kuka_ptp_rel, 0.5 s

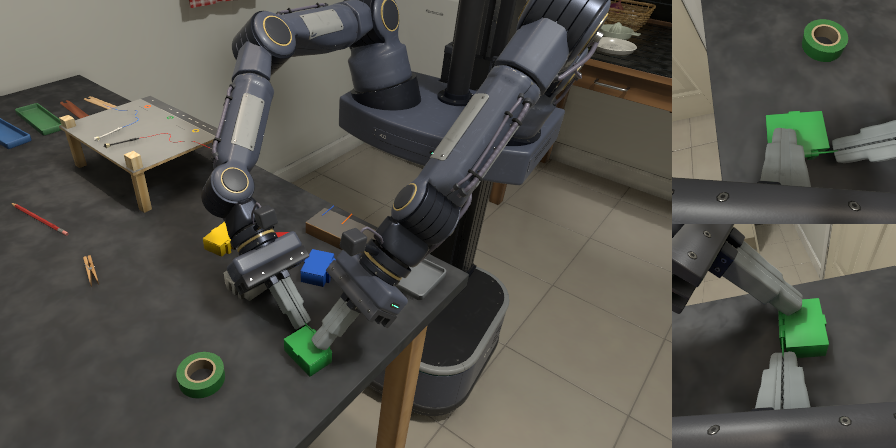R joints 1 85 24 42 12 42 93, 694 84 22, 20 77 -61, 97 -26 0, 0. L joints 2 61 -2 73 32 8 115, 719 145 40, 62 -29 -73, -42 -91 0, 0. Torso joints 497. Camera 1122 426 603, -67 -44 -59, -57 82 2

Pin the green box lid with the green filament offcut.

R: PTP_REL {A1 -0.53, A2 0.50, A3 -0.19, A4 -1.17, A5 -0.03, A6 0.52, A7 0.43}
R: GRIP(40.4)
L: PTP_REL {A1 -0.01, A2 0.11, A3 -0.02, A4 -0.12, A5 0.01, A6 0.02, A7 0.01}
L: GRIP(0.9)
